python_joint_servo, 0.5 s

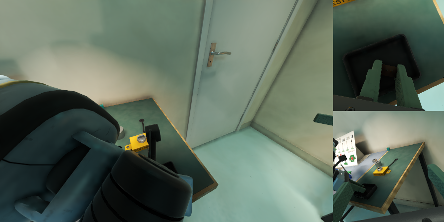R joints 40 46 50 132 -61 74 -10, 401 -335 187, 57 82 -7, 80 -57 -19, 110. L joints 150 13 -92 133 -102 89 108, 399 -2 36, 49 -9 -87, -21 -98 -2, 21. Torso joints 200. Base. Camera 267 -4 332, 83 -4 -56, -5 -100 0
right.servo_j([0.692, 0.799, 0.865, 2.308, -1.060, 1.286, -0.172])
right.gripper.move(0.110)
left.servo_j([2.611, 0.233, -1.601, 2.319, -1.774, 1.545, 1.888])
left.gripper.move(0.021)
torso.move(0.200)
base.move(0.000, 0.000, 0.000)

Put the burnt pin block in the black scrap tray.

left.servo_j([2.598, 0.231, -1.613, 2.326, -1.798, 1.543, 1.901])
left.gripper.move(0.001)
